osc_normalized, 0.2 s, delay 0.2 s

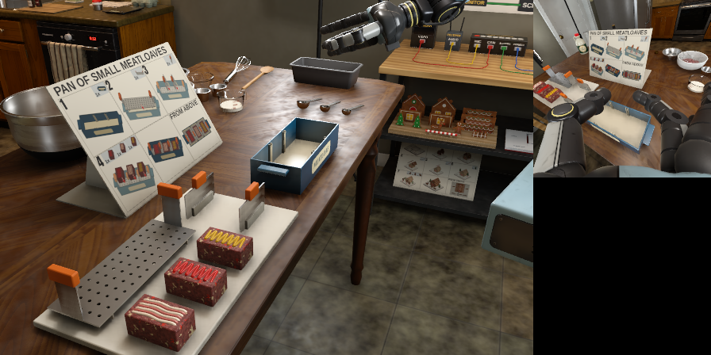R 695 -122 282, 61 72 -33, 70 -69 -21, 35, tips 0 -30 176, 30 125 157, 0 28 178, -30 125 157. Camera 4 905 562, 59 -66 -46, -75 -66 0

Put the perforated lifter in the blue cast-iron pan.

[0.110, 0.205, -0.059, -0.015, 0.076, -0.016, 0.54, 0.000, 0.000, 0.000, 0.000, 0.000, 0.000, 0.000, 0.000, 0.000, 0.000, 0.000, 0.000]
